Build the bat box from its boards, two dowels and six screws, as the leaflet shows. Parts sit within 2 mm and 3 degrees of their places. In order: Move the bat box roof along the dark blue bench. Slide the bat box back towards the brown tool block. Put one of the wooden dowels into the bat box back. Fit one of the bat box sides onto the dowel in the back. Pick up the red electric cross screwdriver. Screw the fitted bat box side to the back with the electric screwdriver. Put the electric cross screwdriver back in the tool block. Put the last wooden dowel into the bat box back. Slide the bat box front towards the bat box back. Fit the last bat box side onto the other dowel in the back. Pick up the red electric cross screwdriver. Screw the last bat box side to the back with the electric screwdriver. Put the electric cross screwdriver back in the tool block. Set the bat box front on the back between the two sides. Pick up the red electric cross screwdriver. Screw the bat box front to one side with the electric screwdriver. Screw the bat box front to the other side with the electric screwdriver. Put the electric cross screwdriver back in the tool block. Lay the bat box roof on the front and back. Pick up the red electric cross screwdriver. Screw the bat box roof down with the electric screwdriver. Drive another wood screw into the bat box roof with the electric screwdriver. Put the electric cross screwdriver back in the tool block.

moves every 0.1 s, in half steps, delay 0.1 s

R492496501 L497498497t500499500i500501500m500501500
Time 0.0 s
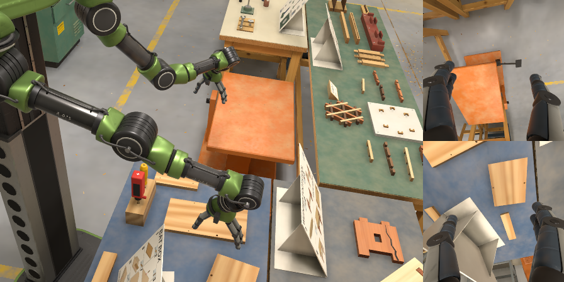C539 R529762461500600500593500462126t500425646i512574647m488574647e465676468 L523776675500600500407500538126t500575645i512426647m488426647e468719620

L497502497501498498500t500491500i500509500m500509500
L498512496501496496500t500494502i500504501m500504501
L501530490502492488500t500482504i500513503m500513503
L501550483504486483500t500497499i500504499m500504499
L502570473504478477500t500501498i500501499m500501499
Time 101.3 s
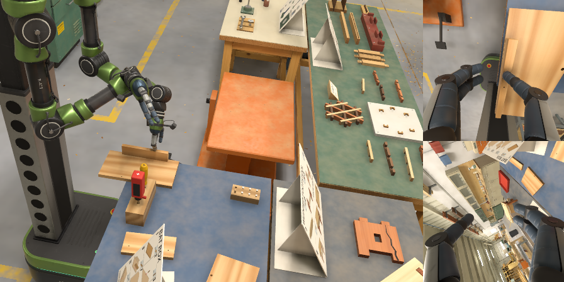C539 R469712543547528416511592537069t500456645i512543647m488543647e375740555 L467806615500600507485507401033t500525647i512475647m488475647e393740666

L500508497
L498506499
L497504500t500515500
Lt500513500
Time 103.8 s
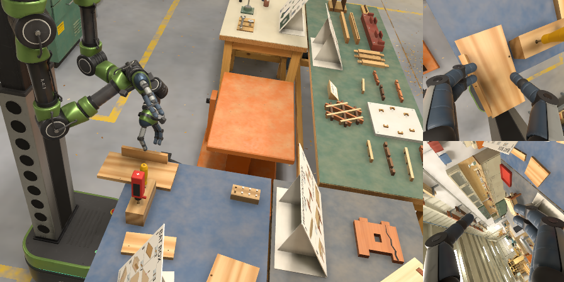C539 R472705545551526418518590539069t500456645i512543647m488543647e378740557 L463788591515592463438479424057t500538645i512463646m488463647e391740667

L500468435467534483500
L500466435466534482500
L500464435466534482500
L499462436467534480500
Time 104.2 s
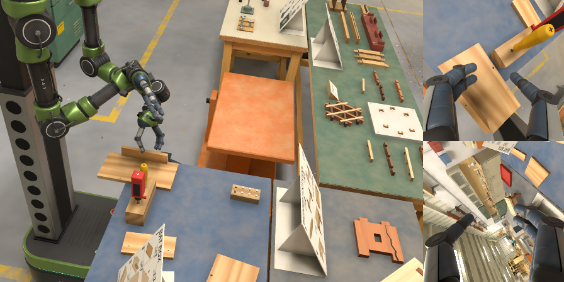C539 R472705545551526418518590539069t500456645i512543647m488543647e378740557 L464783580515582444423474442057t500538645i512463646m488463647e395740665

L499462436467532480500
L499462436467532480500
L498464438466532479500
L496466439466532479500
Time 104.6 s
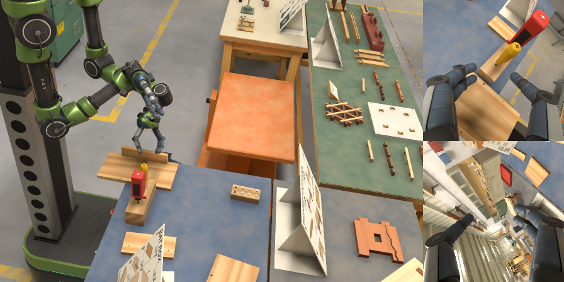C539 R472705545551526418518590539069t500456645i512543647m488543647e378740557 L464777569512568428411475462057t500538645i512463646m488463647e400740662

L495470441466532479500
L497472442466532479500
L495478444467532477500
L495482444468532478500
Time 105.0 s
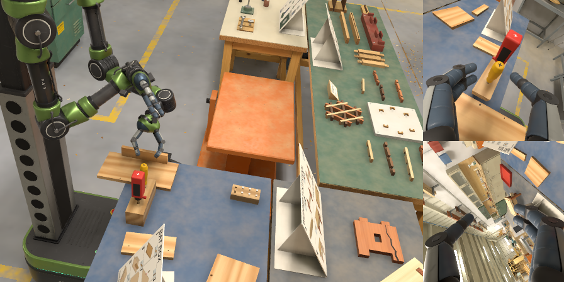C539 R472705545551526418518590539069t500456645i512543647m488543647e378740557 L464772560505552415403482483057t500538645i512463646m488463647e406739658

L493492447468534478500
L490500450470534480500
L489510454473532480500
L488514461476528482500
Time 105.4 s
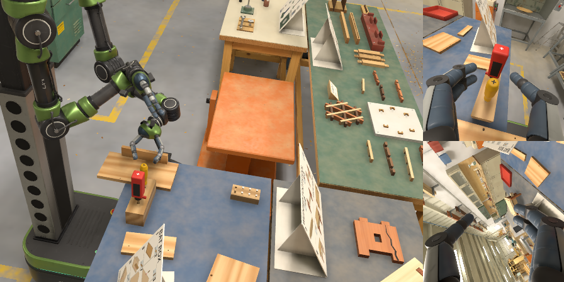C539 R472706545551526418518590539069t500456645i512543647m488543647e378740557 L462771551494537407400492503057t500538645i512463646m488463647e414737651

L489514473482522487500
L491512482489516491500
hold
L495504496
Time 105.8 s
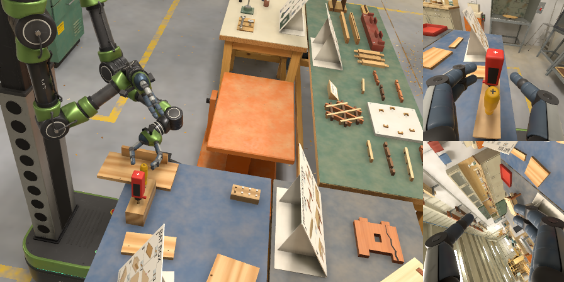C539 R472706545551526418518590539069t500456645i512543647m488543647e378740557 L461773547486530406401499514057t500538645i512463646m488463647e419735647

hold
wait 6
R497498503 L497500503
hold
hold
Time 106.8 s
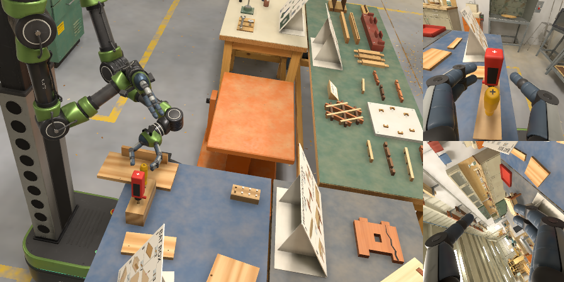C539 R472705545551526418518590539069t500456645i512543647m488543647e378740557 L461774547486530406401500515057t500538645i512463646m488463647e419735647

L498500496
L496502486
L493506471497500500500
L489510457
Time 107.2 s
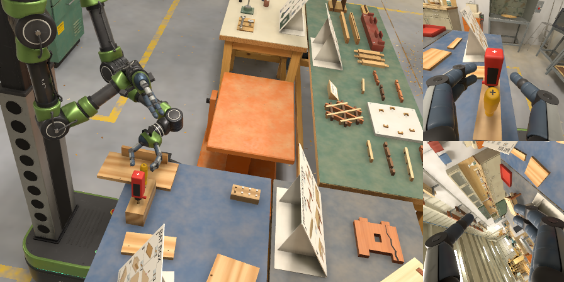C539 R472705545551526418518590539069t500456645i512543647m488543647e378740557 L461774545486530406401500515057t500538645i512463646m488463647e420734646

L490512447
L490512444498500499500
L490510450
L491510458
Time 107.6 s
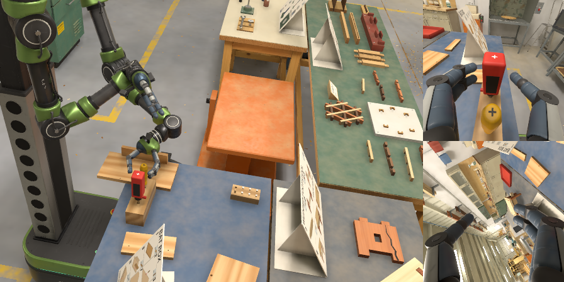C539 R472705545551526418518590539069t500456645i512543647m488543647e378740557 L459776536486529405401500515057t500538645i512463646m488463647e423732640

L492508472
L494504482
hold
hold
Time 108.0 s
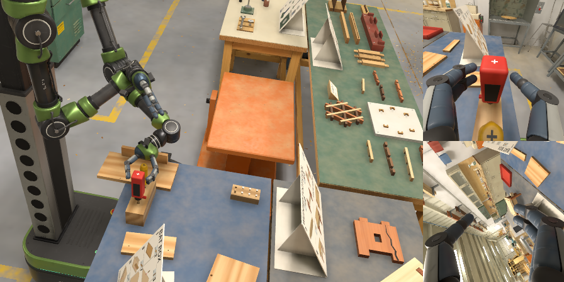C539 R472705545551526418518590539069t500456645i512543647m488543647e378740557 L459777532486529405401500515057t500538645i512463646m488463647e425730637

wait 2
Lt500495500i500505500m500505500
hold
Lt500495500i500505500m500505500
Lt500495500i500505500m500505500
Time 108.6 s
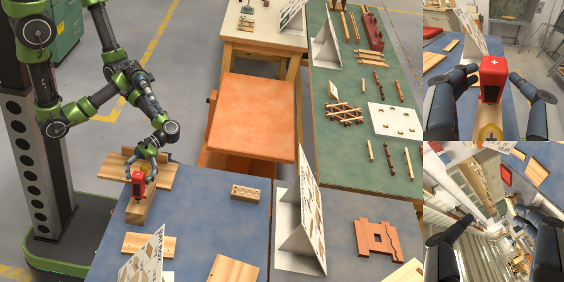C539 R472705545551526418518590539069t500456645i512543647m488543647e378740557 L459777532486529405401500515050t500534645i512467647m488467647e425730637

Lt500495500i500505500m500505500
Lt500495500i500505500m500505500
Lt500495500i500505500m500505500
Lt500499500i500505500m500501500
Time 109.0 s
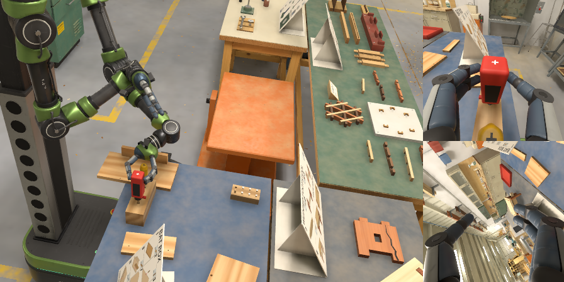C539 R472705545551526418518590539069t500456645i512543647m488543647e378740557 L459777532486529405401500515039t500529646i512472647m488472647e425730637

Lt500487496i500509497m500510497
Lt500474490i500519494m500520494
Lt500464483i500527490m500528490
Lt500466484i500527490
Li500528490m500528490
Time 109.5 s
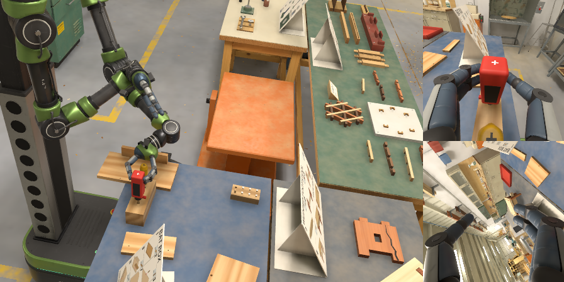C539 R472705545551526418518590539069t500456645i512543647m488543647e378740557 L459777532486529405401500515035t500526644i512473646m488473646e425730637

hold
Lm500529489
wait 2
L499494502
L499486502
L499472502
L499456502
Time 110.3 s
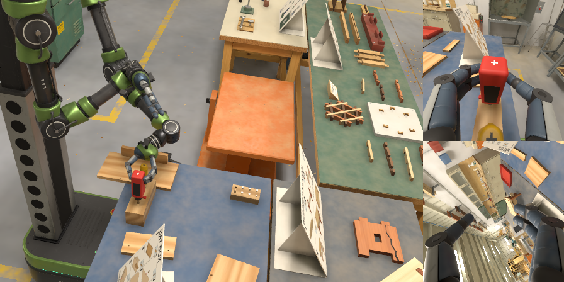C539 R472706545551526418518590539069t500456645i512543647m488543647e378740557 L459777532486529405401500515035t500526644i512473646m488473646e424731638

L499440502
L499426502
L500418503497500500500
L505416510497498500500
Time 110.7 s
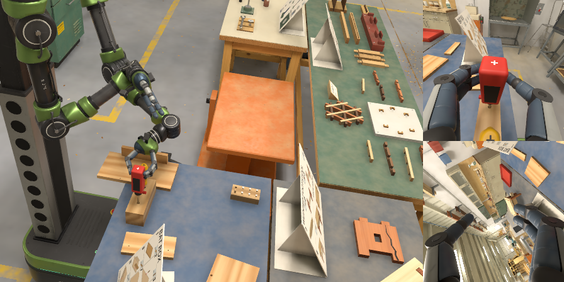C539 R472705545551526418518590539069t500456645i512543647m488543647e378740557 L459767532486529405401500515035t500526644i512473646m488473646e422732640

L522426521494494498500
L540438536491490495500
L563456556488484492500
L581470574485478490500
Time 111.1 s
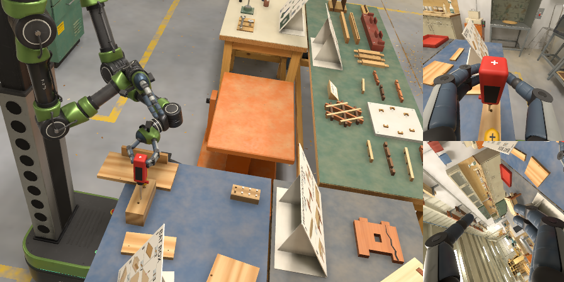C539 R472705545551526418518590539069t500456645i512543647m488543647e378740557 L463756535490527404401502511035t500526644i512473646m488473646e420734644

L592476589485472487500
L596480597483470486500
L594480603485468484500
L591478603487468484500
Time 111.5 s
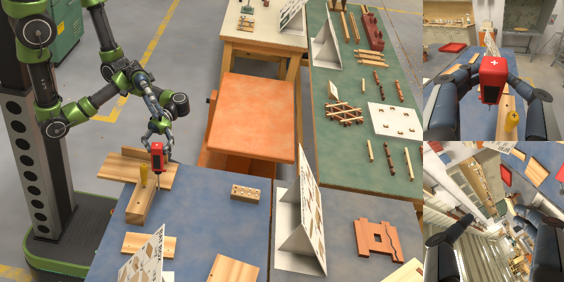C539 R472705545551526418518590539069t500456645i512543647m488543647e378740557 L478752549506519402400509496035t500526644i512473646m488473646e419736651

L588474606490466484500
L584470608493466484500
L581464608494464485500
L580460607499464486500
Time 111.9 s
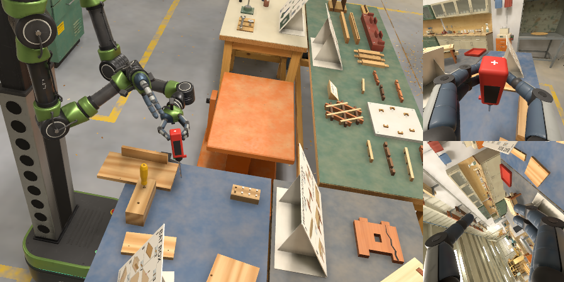C539 R472705545551526418518590539069t500456645i512543647m488543647e378740557 L493748567525512404404517477035t500526644i512473646m488473646e415737657

L580452604502462488500
L582446598505460491500
L585436588507460495500t500468486i500529489
L590430576510460501500
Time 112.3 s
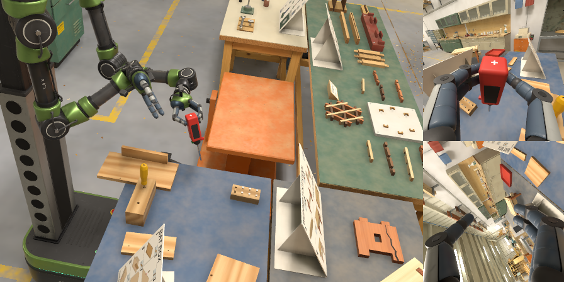C539 R472705545551526418518590539069t500456645i512543647m488543647e378740557 L507741584545511411412523458035t500526644i512473646m488473646e413738661

L596420560510462506500
L600416546509462511500
L604412528508464515500
L608412515507466516500
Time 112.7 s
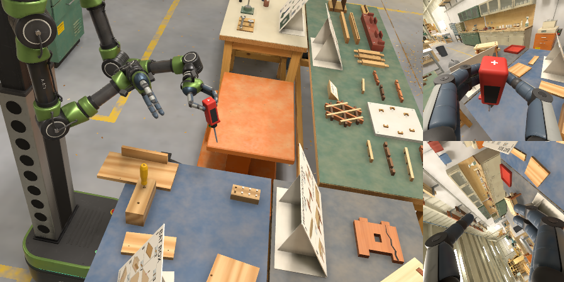C539 R472705545551526418518590539069t500456645i512543647m488543647e378740557 L523729594562518424422523442035t500526644i512473646m488473646e421736661

L610408507506470515500
L611408499506472515500
L610406497504474517500
L609406495503474515500
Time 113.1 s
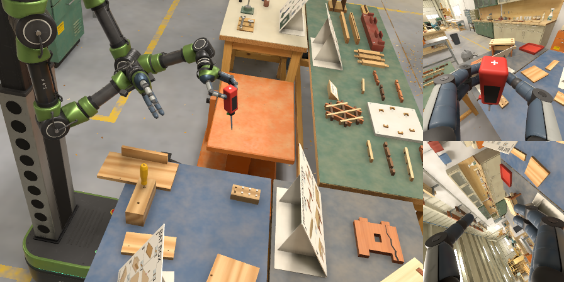C539 R472705545551526418518590539069t500456645i512543647m488543647e378740557 L542715595572527436431518430035t500526644i512473646m488473646e438729657

L605402497503474515500
L602400500502472513500
L595394505504470511500
L590390508504466511500
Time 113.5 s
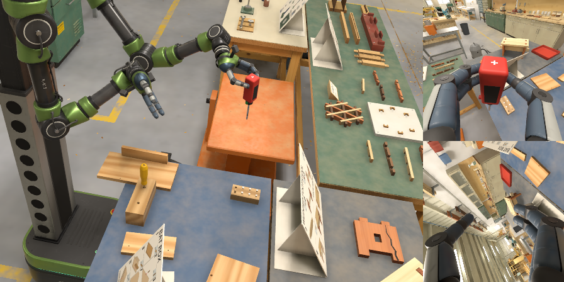C539 R472705545551526418518590539069t500456645i512543647m488543647e378740557 L560700595578535447440513421035t500526644i512473646m488473646e454718653

L582382512502464510500
L572378514501462508500
L557384517498462506500
L542394515496464505500
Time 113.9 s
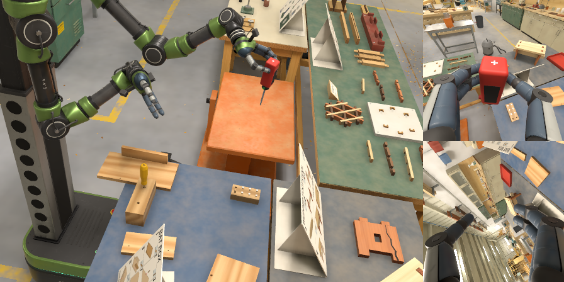C539 R472705545551526418518590539069t500456645i512543647m488543647e378740557 L574683598584540464456511411035t500526644i512473646m488473646e466705649

L527418512496470502500
L513442509497480500500
L505468504497488500500
hold
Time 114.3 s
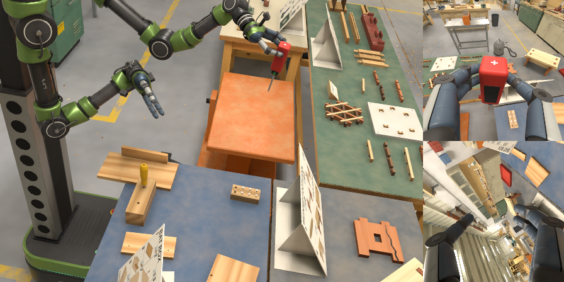C539 R472705545551526418518590539069t500456645i512543647m488543647e378740557 L579670600588541476470509405035t500526644i512473646m488473646e469699646

L497492500500498500500
hold
hold
hold
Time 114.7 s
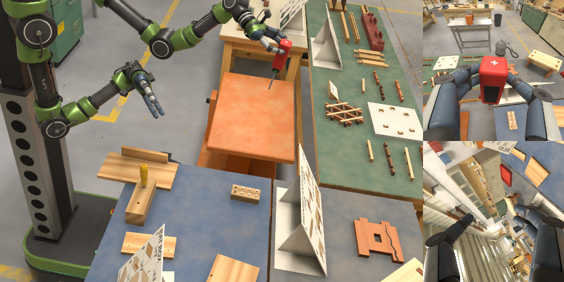C539 R472705545551526418518590539069t500456645i512543647m488543647e378740557 L579669600588541478472508404035t500526644i512473646m488473646e469699646

hold
hold
L494496500
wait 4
B498494500
B494485500
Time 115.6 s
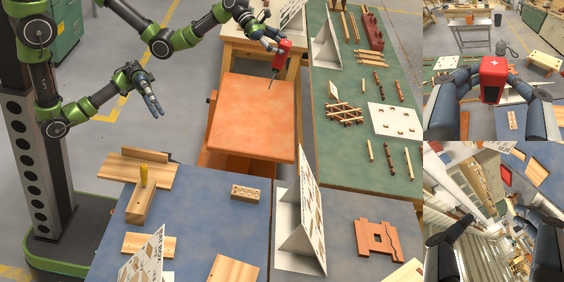C539 R472705545551526418518590539069t500456645i512543647m488543647e378740557 L579669600588541478472508404035t500526644i512473646m488473646e469699645

B489473500
R491500489 B484463500
B480453500
B477445500
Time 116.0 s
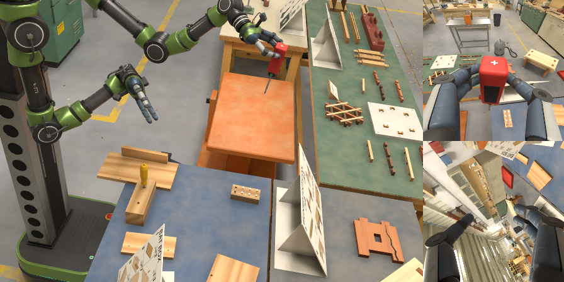C539 R464706532551526418518590539069t500456645i512543647m488543647e369740543 L571669587588541477472508404035t500526644i512473646m488473646e461699632

B475440501
B474437501
Lt500469487i500529488 B474437500
B475438500
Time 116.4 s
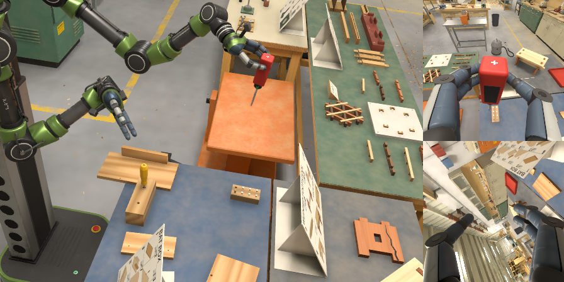C539 R449706508551526418518590539069t500456645i512543647m488543647e356740520 L556669563588541478472509404035t500526644i512473646m488473646e447699609

B476441500
B478446500
B480453500
B484462500
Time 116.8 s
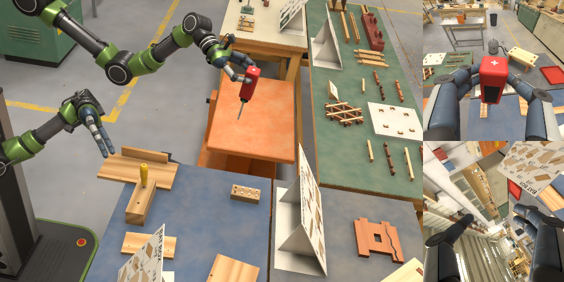C539 R437706487551526418518590540069t500456645i512543647m488543647e343740499 L543669542588541478472509404035t500526644i512474646m488474646e434699588

B488472501
B493484500
hold
hold
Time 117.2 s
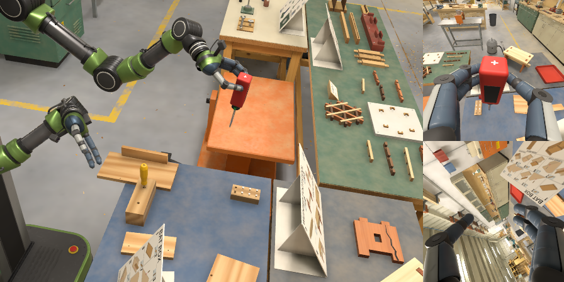C539 R432706479551526418518590539069t500456645i512543647m488543647e339740492 L539669534588541478472509404035t500526644i512474646m488474646e430699581

hold
hold
hold
hold
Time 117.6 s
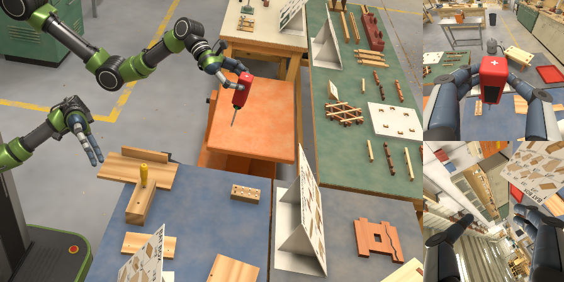C539 R433706481551526418518590539069t500456645i512543647m488543647e339740492 L540669536588541478472508404035t500526644i512474646m488474646e430699581

hold
hold
hold
hold
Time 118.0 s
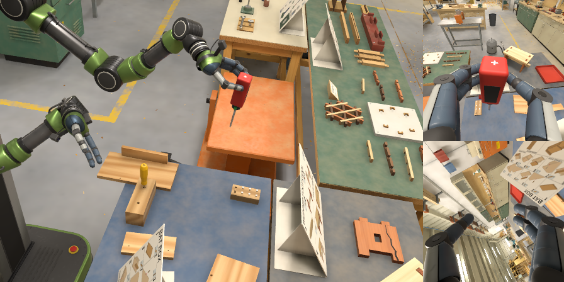C539 R432706480551526418518590539069t500456645i512543647m488543647e338740492 L539669535588541478472509404035t500526644i512474646m488474646e430699581

R496502502 L496500502
R496506499e502508501 L494504500e501506498
R496514499e502516501 L494512498e501514498
R496524499e503526503 L496520499e503524500
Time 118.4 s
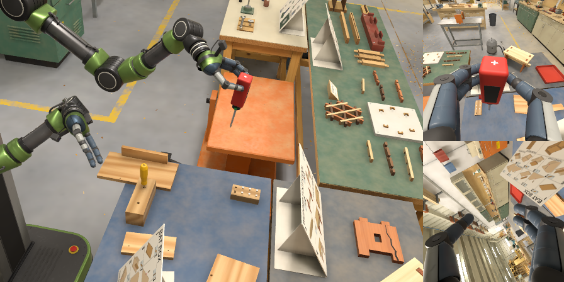C539 R432707480551526418518590539069t500456645i512543647m488543647e338741492 L539670536588541478472508404035t500526644i512474646m488474646e429700581

R497532500e503536503 L497530500e503532500
R499542502e503544503 L497540500e503540500
R499550502e502550501 L496548502e503548500
R497556500e500554500 L496554502e500554500
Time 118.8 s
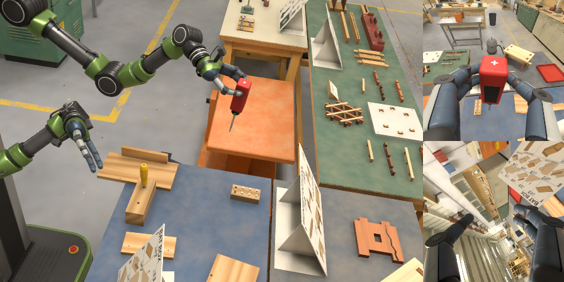C539 R433713481551526418518590539069t500456645i512543647m488543647e338747492 L539677535588541478472508404035t500526644i512474646m488474646e430706581

R496564499e498556499 L494562500e497558500
R496564499e498556499 L496560499e499558502
R497562500e500556500 L496560499e500556500
R497556500e502556501 L497554500e500554500
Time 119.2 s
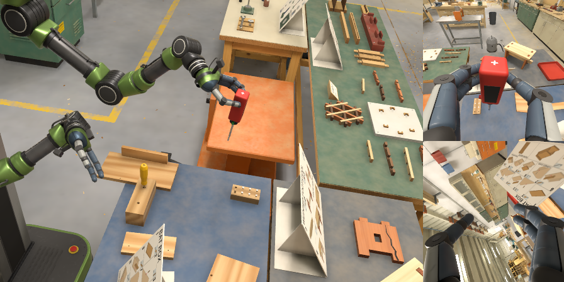C539 R432723480551526418518590539069t500456645i512543647m488543647e338756492 L539687535588541478472508404035t500526644i512474646m488474646e429716581

R497554500e503556503 L497554500e503554500
R497554500e503556503 L497552500e503554500
R497554500e503556503 L496552502e503554500
R497556500e502556501 L496552502e502554501
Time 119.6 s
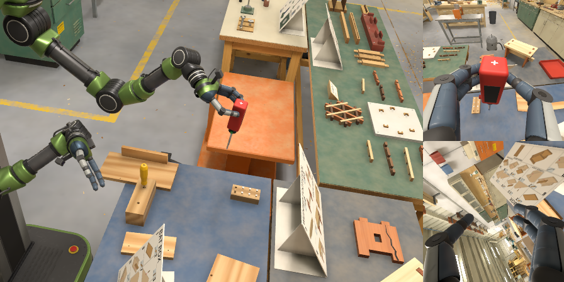C539 R432733480551526418518590539069t500456645i512543647m488543647e338765492 L539696535588541478472508404035t500526644i512474646m488474646e429725581

R497554500e502556501 L496550502e503552500
R497556500e502556501 L497554500e503554500
R497554500e503556503 L497552500e503554500
R497556500e502556501 L496554499e501554498
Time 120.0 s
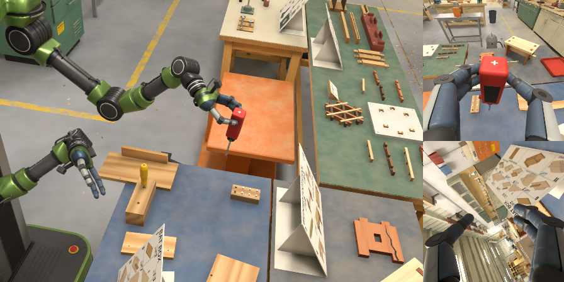C539 R432742480551526418518590539069t500456645i512543647m488543647e338774492 L539705536588541478472508404035t500526644i512474646m488474646e429734581

R497554500e502556501 L496552499e501554498
R497554500e502556501 L496552499e501554498
R497552500e503556503 L497550500e503552500
R497554500e502556501 L497552500e502554501
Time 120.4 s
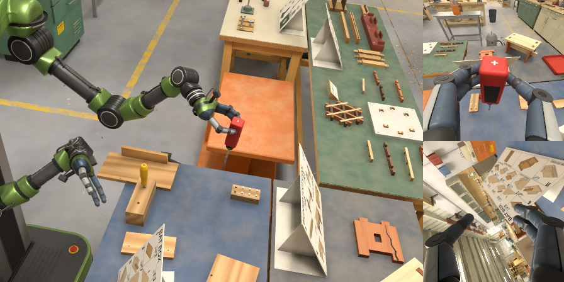C539 R432751480551526418518590539069t500456645i512543647m488543647e338784492 L539714535588541478472508404035t500526644i512474646m488474646e429743581

R497554500e502556501 L496552502t500469488i500529488m500529488e502554501
R497554500e502556501 L496552502e502554501
R497552500e502556501 L496550502e503552500
R497554500e502556501 L497552500e502554501
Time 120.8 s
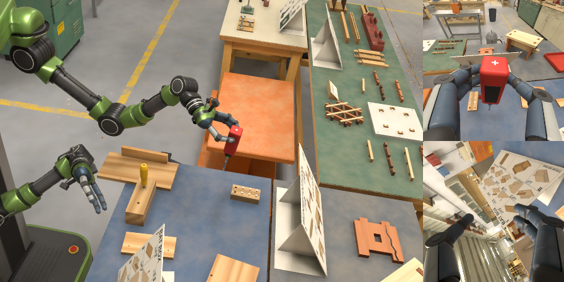C539 R432760480551526418518590539069t500456645i512543647m488543647e338793492 L539723535588541478472508404035t500527645i512474646m488474646e429752581

R497554500e502556501 L497552500e503554500
R497558500e502556501 L497554500e500556500
R497554500e502556501 L497552500e503554500
R497556500e502556501 L497552500e501554498
